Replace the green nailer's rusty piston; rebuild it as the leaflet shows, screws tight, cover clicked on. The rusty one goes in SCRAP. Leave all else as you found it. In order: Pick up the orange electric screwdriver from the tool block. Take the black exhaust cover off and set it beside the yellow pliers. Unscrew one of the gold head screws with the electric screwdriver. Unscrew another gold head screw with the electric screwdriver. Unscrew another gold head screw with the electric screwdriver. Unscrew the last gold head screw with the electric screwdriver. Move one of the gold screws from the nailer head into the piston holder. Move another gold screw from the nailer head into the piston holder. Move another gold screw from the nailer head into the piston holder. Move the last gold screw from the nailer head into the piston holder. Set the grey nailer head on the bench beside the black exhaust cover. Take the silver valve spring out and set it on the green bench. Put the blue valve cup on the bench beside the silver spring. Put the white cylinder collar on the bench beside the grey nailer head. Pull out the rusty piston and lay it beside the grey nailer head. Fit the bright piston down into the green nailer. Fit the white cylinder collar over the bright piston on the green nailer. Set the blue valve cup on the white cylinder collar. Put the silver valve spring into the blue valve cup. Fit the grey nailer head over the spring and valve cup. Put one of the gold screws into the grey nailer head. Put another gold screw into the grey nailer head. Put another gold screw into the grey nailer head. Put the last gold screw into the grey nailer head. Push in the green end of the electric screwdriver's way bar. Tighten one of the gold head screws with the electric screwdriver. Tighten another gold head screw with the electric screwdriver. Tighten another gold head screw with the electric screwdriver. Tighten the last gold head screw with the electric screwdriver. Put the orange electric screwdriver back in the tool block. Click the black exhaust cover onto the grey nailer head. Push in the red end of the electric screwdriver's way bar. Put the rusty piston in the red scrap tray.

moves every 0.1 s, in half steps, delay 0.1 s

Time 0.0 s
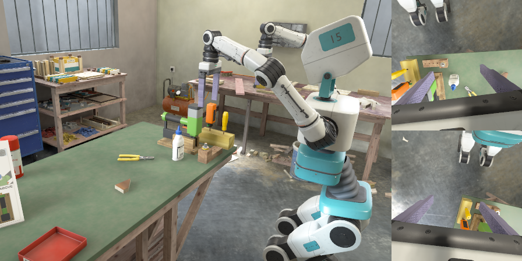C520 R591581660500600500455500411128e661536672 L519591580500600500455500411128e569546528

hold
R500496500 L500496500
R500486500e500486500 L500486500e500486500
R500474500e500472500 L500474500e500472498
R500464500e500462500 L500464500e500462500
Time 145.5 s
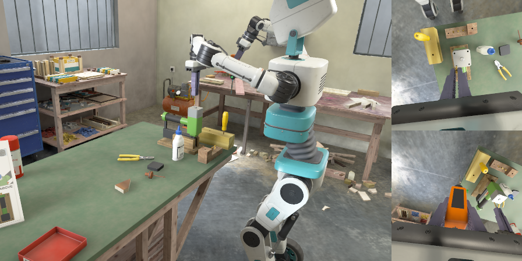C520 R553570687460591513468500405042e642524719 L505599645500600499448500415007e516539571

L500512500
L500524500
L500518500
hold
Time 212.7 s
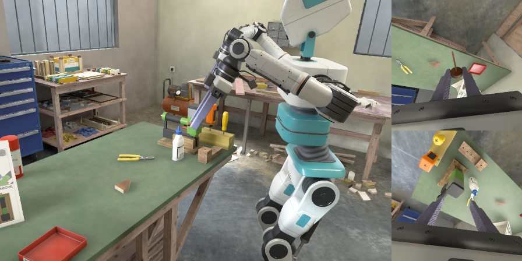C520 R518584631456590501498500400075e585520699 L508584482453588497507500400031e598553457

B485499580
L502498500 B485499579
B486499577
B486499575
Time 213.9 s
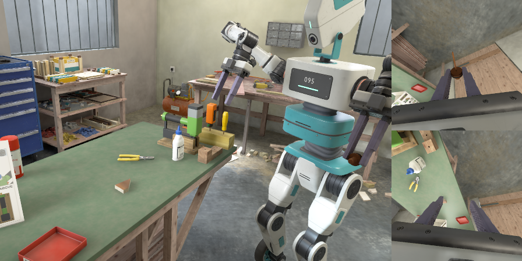C520 R531584561463590475555500417075e546520653 L608584432463588471563500422031e699553464

B497500515
R499502502 L496500501 B499500507
B504500503
B511500505
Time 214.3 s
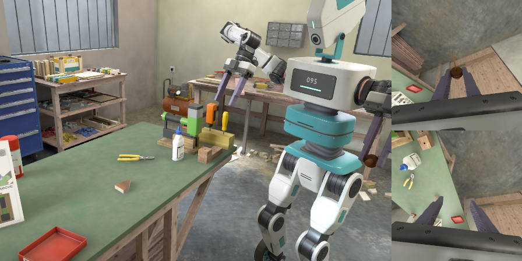C520 R533584557464590474559500419075e544520648 L615584431464588469566500425031e706553467

B520500509
B529501513
B538501517
B546501521
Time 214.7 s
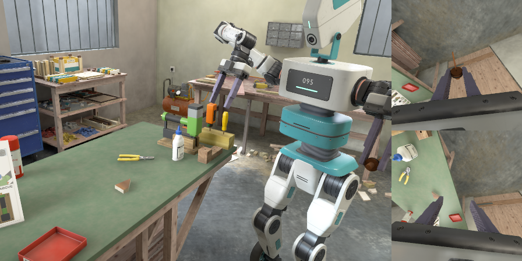C520 R527584547465590473561500421075e536521641 L612584423465588468568500427031e703553463

L500502498 B552501524
B557501526
R500500498 B561501528
B565502529
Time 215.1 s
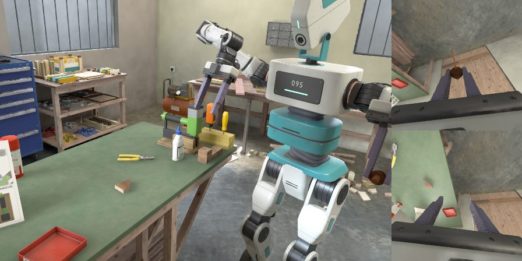C520 R512584523467590470567500426075e516520618 L606584406468588465573500432031e694553453

B567502530
B568502531
B567502531
B566502530
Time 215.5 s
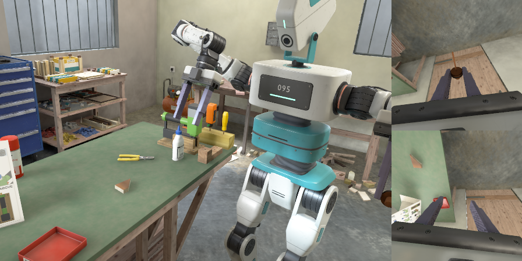C520 R495584491471590467574500432075e491520587 L600584384471588463580500439031e684553439

B563502528
B558501526
B553501524
B547501522
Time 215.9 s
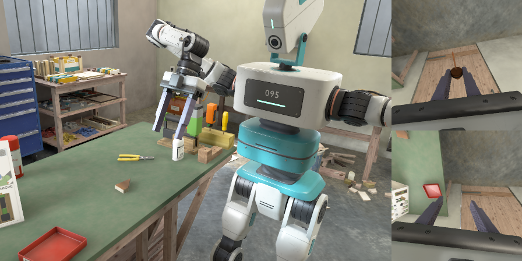C520 R483584460474590465579500439075e470520555 L597584363475588460584500446031e676553425

B540501519
L500498500 B532501515
B523500510
B514500506
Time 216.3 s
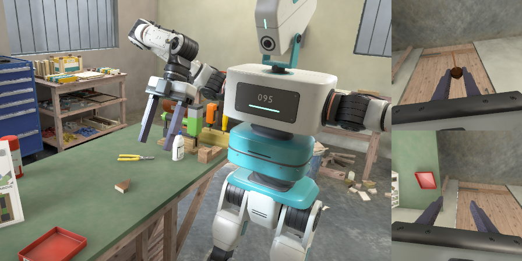C520 R478584441475590464582500443075e458520533 L597584350477588459587500451031e671553416

L501498504
B500500496
B499500487
B500500477
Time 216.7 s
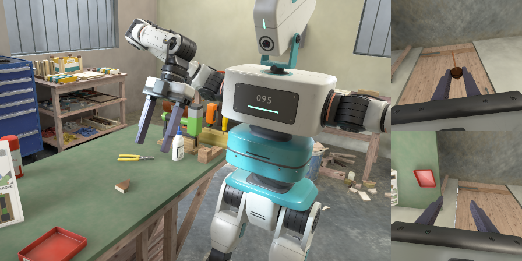C520 R477584440475590464582500443075e456520529 L595584348477588459587500451031e670553413

R496502501 L496500499 B501500468
B501500460
L498500500 B500500452
B500500445
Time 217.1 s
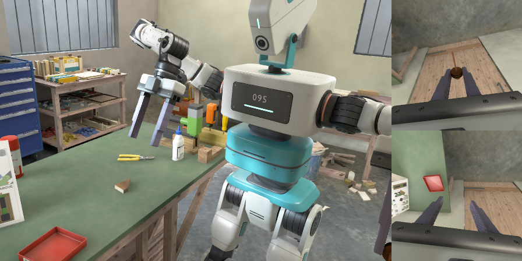C520 R469584451472590466576500435075e458521541 L576584347472588462581500442031e660553405

B500500439
B500500433
R500500502 L498500500 B500500428
R500498502500502500500 B500500425
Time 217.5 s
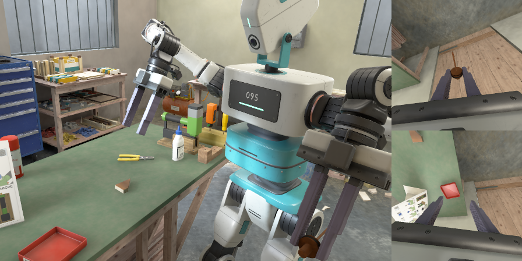C520 R458584474466590472562500421075e464521563 L543584350466588468568500427031e637553391

B500500423
R500500500 B500500421
B500500420
B500500421
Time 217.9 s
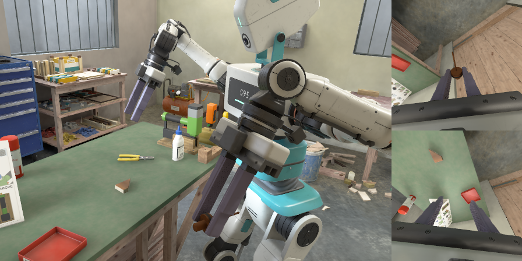C520 R452584504460590482540499408075e479521588 L504584363459588477549500413031e606553381

B500500423
B500500426
B500500430
B500500435
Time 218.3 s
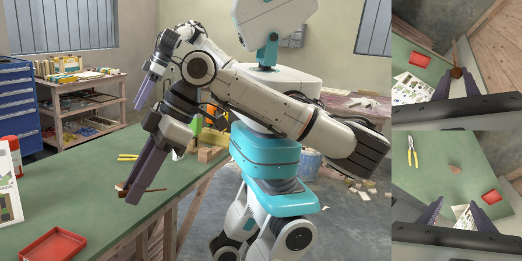C520 R452584534457590492518499402075e499521609 L471584385455588487527500404031e573553378

B500500441
B500500448
B500500455
R500500498 L501500498 B500500463
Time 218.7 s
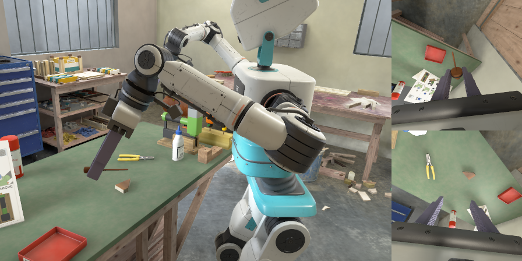C520 R457584555456590499500499400075e518521622 L449584405453588495510500400031e547553381

B500500472
B500500481
L501498498 B500500490
R500500498500498500500
